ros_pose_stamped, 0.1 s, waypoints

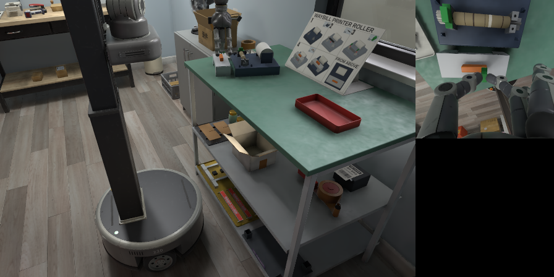R 505 217 1010, -2 -8 -100, -21 -97 8, 5, tips 0 -17 174, 30 108 170, 0 12 175, -30 100 175. Base. Camera 34 -1204 1478, 21 79 -57, 96 -28 -3
pose: {position: {x: 0.5046, y: 0.2168, z: 1.0101}, orientation: {x: 0.993, y: -0.107, z: -0.005, w: 0.039}}
gripper: {position: 0.0054}
thumb: {thumb_x: 0.0000, thumb_y: -0.0165, thumb_z: 0.1737}
index: {index_x: 0.0303, index_y: 0.1081, index_z: 0.1702}
middle: {middle_x: 0.0000, middle_y: 0.0122, middle_z: 0.1755}
ring: {ring_x: -0.0303, ring_y: 0.1002, ring_z: 0.1745}
base: {forward: 0.0000, left: 0.0000, turn_left: 0.000}

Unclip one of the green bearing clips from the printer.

pose: {position: {x: 0.5040, y: 0.2173, z: 1.0069}, orientation: {x: 0.994, y: -0.108, z: 0.013, w: 0.031}}
gripper: {position: 0.0000}
thumb: {thumb_x: 0.0000, thumb_y: 0.0013, thumb_z: 0.1650}
index: {index_x: 0.0303, index_y: 0.1083, index_z: 0.1704}
middle: {middle_x: 0.0000, middle_y: -0.0178, middle_z: 0.1595}
ring: {ring_x: -0.0303, ring_y: 0.1001, ring_z: 0.1746}
